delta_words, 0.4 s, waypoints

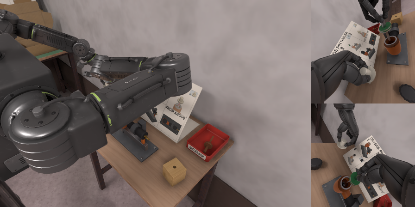R -155 522 722, 1 100 2, 34 -2 94, 4, tips 13 31 105, 20 44 106, 6 50 105, -9 36 48, -18 35 44. L -232 566 862, -1 100 0, -100 -1 0, 18, tips 13 -22 104, 20 -52 106, 6 -54 105, -8 -36 49, -18 -34 44. Base. Camera 795, 1 63 78, 100 -1 0

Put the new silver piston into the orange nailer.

R down 13 tipaway 0 close 4t500508497i499496499m499495498r500500500l501499501 L left 1 away 1 ccw 1 close 15t501493498i499503499m500503499l501499499 B500500500
